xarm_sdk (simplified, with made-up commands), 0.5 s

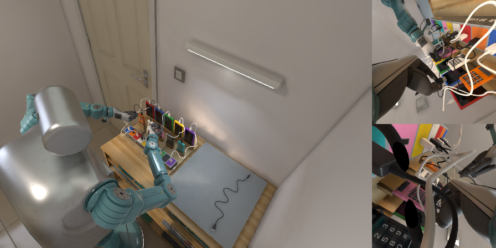R 600 84 938, 98 1 -17, 0 100 4, 0, tips 15 37 106, 19 53 109, 6 46 62. L 531 239 991, 96 0 -27, 0 100 0, 3, tips 16 -34 124, 16 -58 126, 6 -45 63. Base. Camera -15 -521 1843, 58 39 -71, 63 -77 9
right.set_servo_cartesian([599.9, 84.4, 938.2, 167.1, 79.7, 167.5])
right.set_gripper_position(0)
right.move_thumb(14.6, 37.3, 106.2)
right.move_index(18.7, 53.3, 108.9)
right.move_middle(6.5, 45.6, 61.9)
left.set_servo_cartesian([530.8, 239.2, 990.5, -179.9, 74.3, -179.9])
left.set_gripper_position(25)
left.move_thumb(16.3, -33.8, 124.4)
left.move_index(16.0, -58.3, 125.5)
left.move_middle(6.4, -44.9, 62.8)
base.move(0.0, 0.0, 0.0)

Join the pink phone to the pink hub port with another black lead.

right.set_servo_cartesian([600.2, 83.4, 927.1, 163.1, 78.9, 163.7])
right.set_gripper_position(2)
right.move_thumb(21.4, 61.0, 89.0)
right.move_index(24.5, 30.6, 89.3)
right.move_middle(6.5, 45.6, 62.0)
left.set_servo_cartesian([532.0, 239.6, 989.8, -179.8, 74.2, -179.8])
left.set_gripper_position(0)
left.move_thumb(19.6, -59.9, 114.1)
left.move_index(20.3, -33.0, 113.8)
left.move_middle(6.3, -44.9, 63.6)
